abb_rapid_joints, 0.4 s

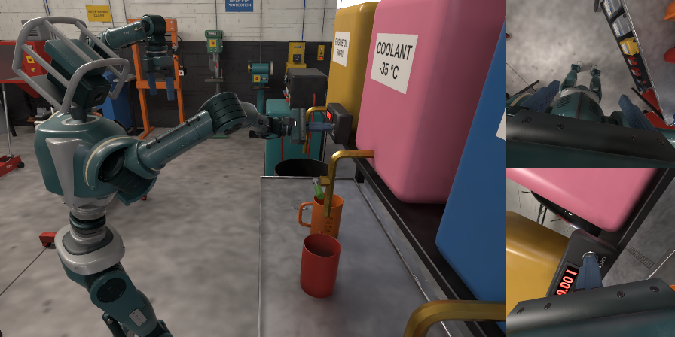R joints -47 141 32 92 -151 76 -16, 639 -448 449, 69 -72 0, -47 -44 -76, 0. L joints 153 10 -99 82 -29 101 -107, 288 -13 542, 0 0 -100, 0 -100 0, 110. Torso joints 485. Camera -202 -979 744, 63 66 -42, 73 -69 0
T_ROB_R: MoveAbsJ [-46.5,141.2,32.4,91.7,-151.2,76.0,-16.1], vmax, fine, tool0;
T_ROB_R: g_MoveTo 0.0;
T_ROB_L: MoveAbsJ [152.8,9.8,-99.4,81.7,-29.0,101.5,-106.9], vmax, fine, tool0;
T_ROB_L: g_MoveTo 110.0;
Set_torso [484.7];

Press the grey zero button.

T_ROB_R: MoveAbsJ [-45.0,141.2,32.3,95.5,-150.7,78.8,-15.4], vmax, fine, tool0;
T_ROB_R: g_MoveTo 40.0;
T_ROB_L: MoveAbsJ [152.8,9.9,-99.4,81.7,-29.0,101.5,-106.9], vmax, fine, tool0;
